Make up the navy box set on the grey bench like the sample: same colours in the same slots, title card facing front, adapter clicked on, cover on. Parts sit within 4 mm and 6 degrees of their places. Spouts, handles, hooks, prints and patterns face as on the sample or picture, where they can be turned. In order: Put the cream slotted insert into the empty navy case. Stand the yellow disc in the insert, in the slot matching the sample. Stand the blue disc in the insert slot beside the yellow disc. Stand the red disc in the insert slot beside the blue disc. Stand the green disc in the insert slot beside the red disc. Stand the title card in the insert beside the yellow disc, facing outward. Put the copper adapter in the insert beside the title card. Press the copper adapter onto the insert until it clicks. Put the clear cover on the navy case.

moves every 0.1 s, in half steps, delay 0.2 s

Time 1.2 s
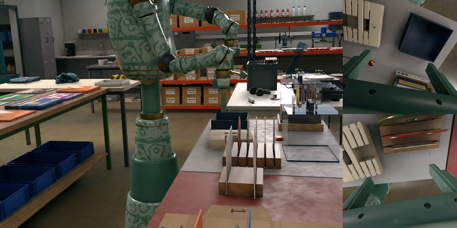C512 R552583643499600500488499401110e495535688 L573555733500600499513501599110e560481803

hold
R500488498499500496500e490504494 L495500512500498500500
R500470494499500488500e478508485 L487500530500494500500
R501452489498500482500e473508484 L479498555500490500500
R501442489499500478500e479506491 L470498580500486500500
R503438489499500478500e486504495 L465500593500482500500
R503438487499500478500e489504497 L463500600500482500460
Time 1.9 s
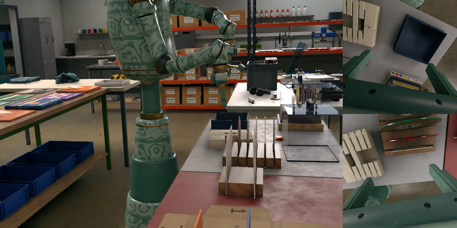C512 R552574641512599498488499401110e491537685 L569555744500600499505501600110e559480814

R505444486497500478500e493502498 L463500600500482502460
R503454489498500482500 L461500600500482502460
R500470494500500490500 L461500600502480501470
L462500602502480501500
L463500598500482502500
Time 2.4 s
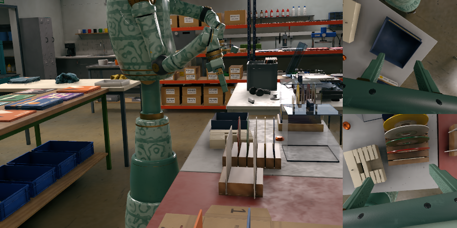C512 R553560638528596496488500401110e489537684 L559555772500600499487501599040e550477841

R500500500 L465502591500484502500
L473500575502486500500
L480500552502490500500
L488500528
L496500509500498502500
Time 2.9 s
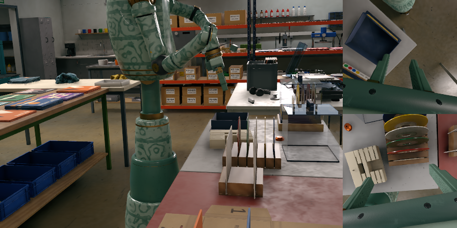C512 R553560638528596496488500401110e489537684 L551555794501600499474501596040e535475860

hold
hold
hold
B501498498
B502492491
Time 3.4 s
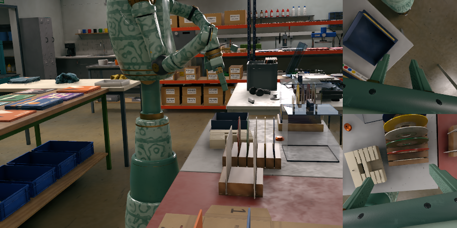C512 R553560638528596496488500401110e489537684 L551555795500600500473500596040e534474861

B504483482
L500498494 B506474473
B508467465
B509460457
B510454451
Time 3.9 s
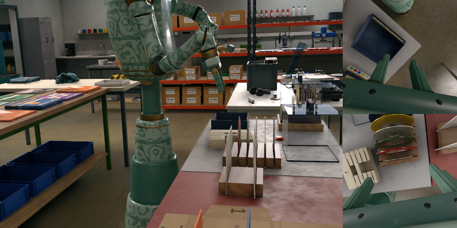C512 R546560621528596494480499402110e485537672 L556555778500600499481501598040e545474845

B511448445
B511444441
B512441437
B512439435
B512438434
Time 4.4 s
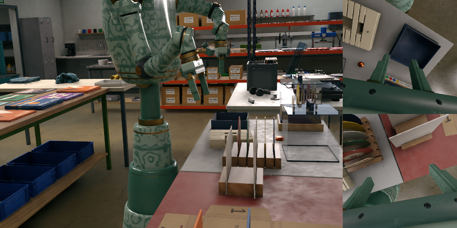C512 R519560579526596488460500408110e470537641 L563555730499600500502500600040e565474798

B512439435
B512440437
B512443440
B511447444
B510453449
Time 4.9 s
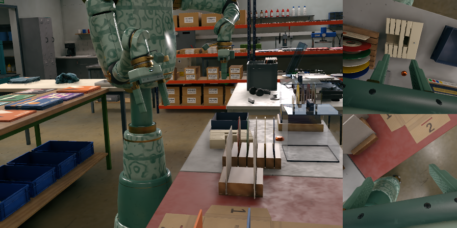C512 R478560538522596482439500421110e446537611 L557555674499600500526500597040e576474739

B509458456
B508465463
B507473471
B505481479
R503498505498500500500 B503489488
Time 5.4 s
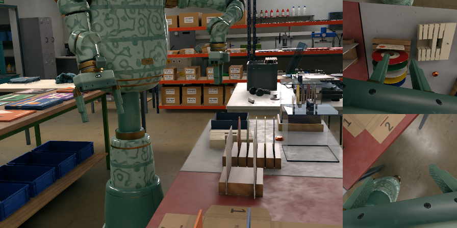C512 R446561517520596479427500432110e426537594 L545555639500600500541500591040e575474701

hold
R501496506
hold
hold
hold
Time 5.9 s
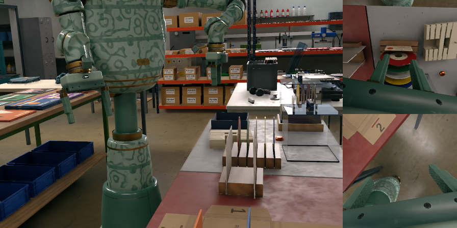C512 R442560516519596478426499433110e424537593 L544555635499600500543500590040e575474696

hold
hold
hold
R500500502 L500502502
R500508500e500510500 L500508500e499514502
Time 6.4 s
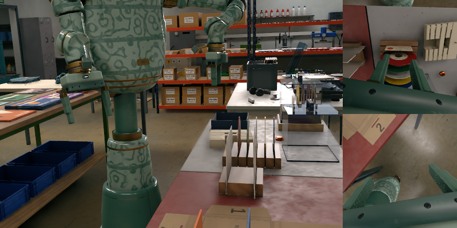C512 R442560516519596478426499433110e424537593 L544555635499600500543500590040e575474696

R498522499e500522500 L498520499e499530504
R500532500e500534498 L498532500e497542505
R500540500e500540502 L500540500e497550505
R500550500e505542505 L500550502e497556503
R500550500e505542505 L500550500e499552502
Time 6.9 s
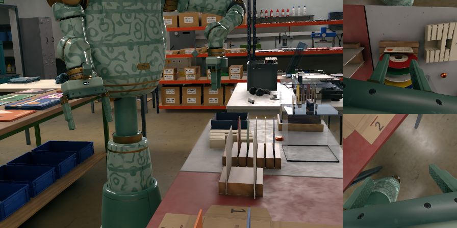C512 R442567515519596478426499433110e424544593 L544562635499600500543500590040e574483697

R500546500e503542503 L500544500e499550502
R498542500e500542502 L500542500e499548502
R498540500e500542500 L498542500e500546502
R500538500e498542499 L500538500e500544502
R500538500e500542498 L500538500e500544502
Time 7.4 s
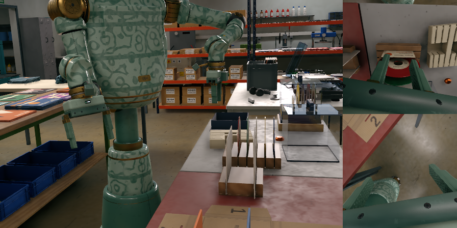C512 R442580516519596478426499433110e425555594 L544575635499600500543500590040e574497697

R500540500e500542500 L498540500e500546502
R500540500e500542500 L498540500e500546502
R500540500e500542500 L500540500e500546502
R499538502e500542498 L500538500e500546502
R500540502e500542500 L500540502e500546502
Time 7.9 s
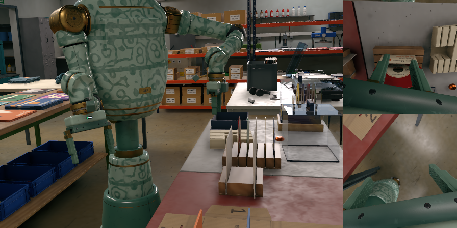C512 R442592515519596478426499433110e425567594 L544587635499600500543500590040e574510698

R500540500e500542498 L500540500e500546502
R500540500e500542498 L500540500e500546502
R498534500e495542495 L498534500e500544502
R498522500e492538492 L498522500e501538504
R500510500e494522493 L498510500e501522504
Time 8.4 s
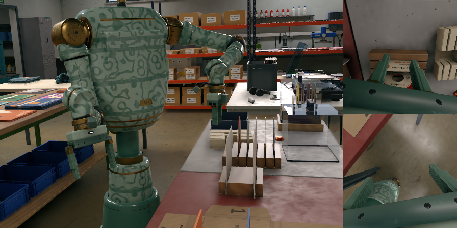C512 R442602516519596478425499433110e425579593 L544597635499600500543500590040e574522698

R500502500e500504498 L500502500e499508502
hold
hold
hold
L506504517500498500500
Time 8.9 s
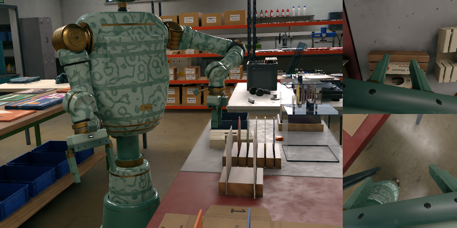C512 R442603516519596478426499433110e424581593 L544598635500600500543500590040e574525699

L515508537500494500500
L523514560500490500500
L529518575500486500500
L533520584500484500500
L537522590500484500500
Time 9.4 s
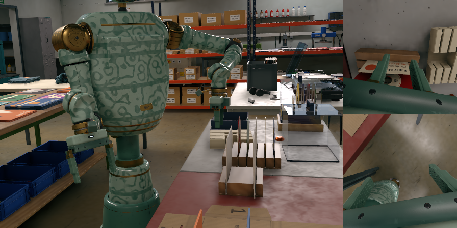C512 R442604516519596478426499433110e424581593 L549601647500600500536500593040e571522712

L537522592500484500500
L537522592500482500500
L537522592500482500500
L537524590500484498500
L531530577500486498500
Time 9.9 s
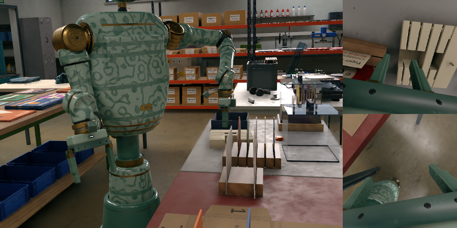C512 R442604516519596478426499433110e424581593 L559608672499600500521500598040e562510731

L526536562502490500500
L516536539502494500500
L507532519500496500500
L501518506
hold
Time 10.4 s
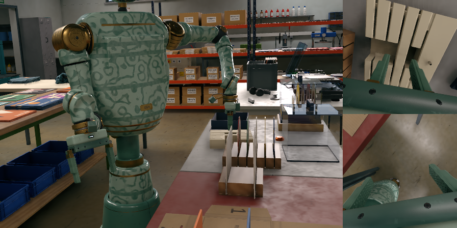C512 R442604516519596478426499433110e424581593 L565617686500600500512500599040e559508734

hold
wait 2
L500518500
L500536500
L500540500
L500534502500500500460
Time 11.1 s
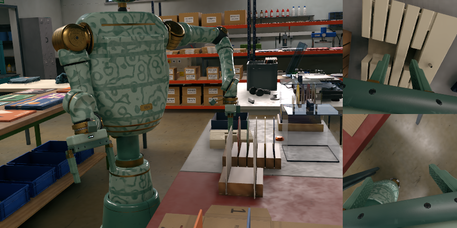C512 R442604516519596478426499433110e424581593 L565620686500600500512500599040e561510732

L500518500
hold
hold
L500500500
L498482500
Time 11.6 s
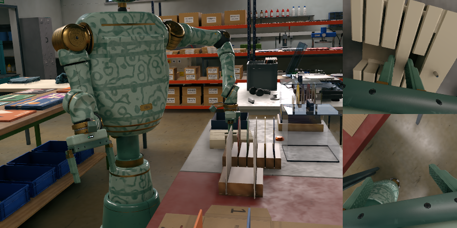C512 R442604516519596478426499433110e424581593 L565626686500600500512500599022e562513731

L493460506500496500500
L482444519500488500500
L470440536501478498500
L458450562501466498500e454442547
L452462582502454500500e446440547
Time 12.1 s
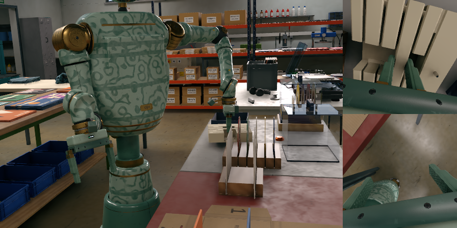C512 R442604516519596478426499433110e424581593 L562615691501600500503500600022e557504737

L460470595502448500500e440442542
L476476603504448499500
L497480606504448499500
L516482607504448499500
L534482603504448499500
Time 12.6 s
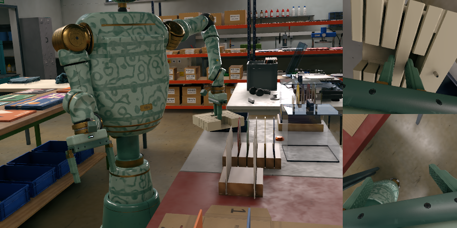C512 R442604516519596478426499433110e424582593 L555607717501600503457498590022e542488747

L547484599504450499500e493472496
L557484595504450499500e497484497
L559482595504450499500e496496501
L556482593504448499500e492508508
L550486593504450499500
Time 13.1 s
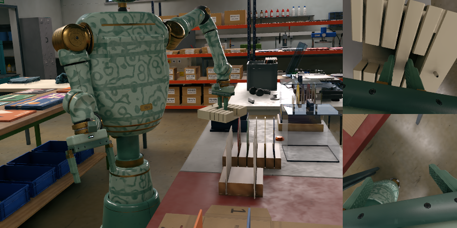C512 R442604516519596478426499433110e424581593 L567603744499600506420495559022e539482747

L541496583502456501500
L531508566502464501500
L519520545502476500500
L510526524502488500500
L502516510502496500500
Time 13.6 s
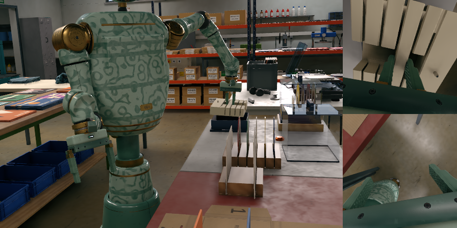C512 R442604516519596478426499433110e424581593 L578604764496600507403494526022e540490749

hold
L498498499
hold
hold
hold
